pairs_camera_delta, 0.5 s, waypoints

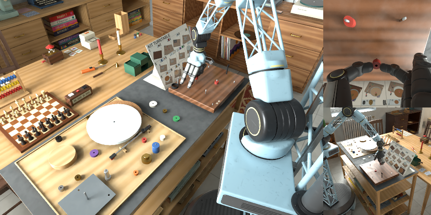R 214 -193 1405, 1 74 68, -69 49 -53, 16, tips 0 -22 159, 30 106 171, 0 17 160, -30 102 174. Base. Camera 1709, -1 -74 -67

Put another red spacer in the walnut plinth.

position x=+0 y=+13 z=+12 rotation rx=-0.2 ry=+0.0 rz=+0.1 grip=-15 thumb thumb_x=+0 thumb_y=+7 thumb_z=-3 index index_x=+0 index_y=+2 index_z=-1 middle middle_x=+0 middle_y=-10 middle_z=-5 ring ring_x=+0 ring_y=+6 ring_z=-4 | base forward=+0 left=+0 turn_left=+0.0
